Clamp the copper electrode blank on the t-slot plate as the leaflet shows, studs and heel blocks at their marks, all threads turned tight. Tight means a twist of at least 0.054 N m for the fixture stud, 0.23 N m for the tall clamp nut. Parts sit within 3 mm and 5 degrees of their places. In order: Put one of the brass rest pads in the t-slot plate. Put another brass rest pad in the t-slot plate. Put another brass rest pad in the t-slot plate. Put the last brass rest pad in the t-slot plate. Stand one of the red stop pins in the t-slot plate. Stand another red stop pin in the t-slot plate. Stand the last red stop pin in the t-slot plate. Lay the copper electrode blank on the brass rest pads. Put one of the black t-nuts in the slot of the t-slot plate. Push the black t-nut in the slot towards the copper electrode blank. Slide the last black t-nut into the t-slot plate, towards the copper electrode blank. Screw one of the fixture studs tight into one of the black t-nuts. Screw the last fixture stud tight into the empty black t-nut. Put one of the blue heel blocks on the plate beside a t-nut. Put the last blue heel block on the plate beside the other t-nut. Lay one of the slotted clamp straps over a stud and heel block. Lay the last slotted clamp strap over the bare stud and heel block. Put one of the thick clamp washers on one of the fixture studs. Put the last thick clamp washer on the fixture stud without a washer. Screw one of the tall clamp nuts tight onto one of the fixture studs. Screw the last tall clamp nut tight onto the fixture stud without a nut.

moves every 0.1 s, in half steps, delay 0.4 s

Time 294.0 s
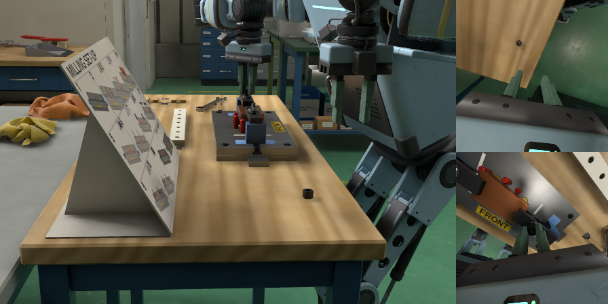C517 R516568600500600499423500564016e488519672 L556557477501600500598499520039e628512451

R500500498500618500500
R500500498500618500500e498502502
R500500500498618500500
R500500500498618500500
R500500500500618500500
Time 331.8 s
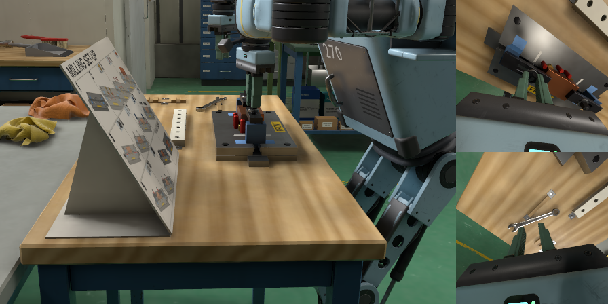C517 R498555673500600499453499412027e547510733 L519569562501600500473500596016e533512486

L502500500500618500500
L502500500500620500500e500496500
L500500500500618498500
L500500500498618498500
L500500500498618500500
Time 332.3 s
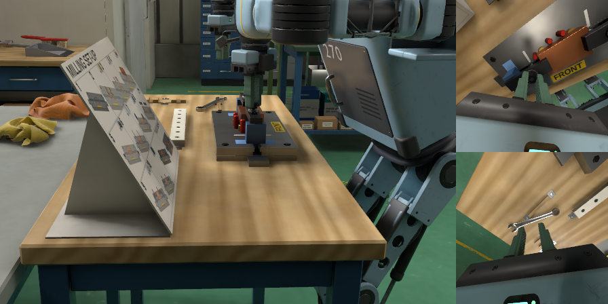C517 R498555673500600499453499412027e547510733 L518569562501600501574499567016e533512486

L500500500500618500500e500496500
L500500500500618500500
L500500500500618500500
L500500500500618500500
L498500500500616500500e500494500
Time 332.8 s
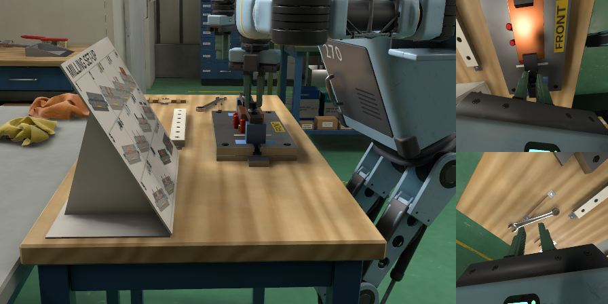C517 R498555673500600499453499412027e547510733 L519569562501600500593499463016e533513486

L498500500500618500500
L498500500500618500500
L498500500500618500500
L498500500502616500500e500496502
L498500500502612500500
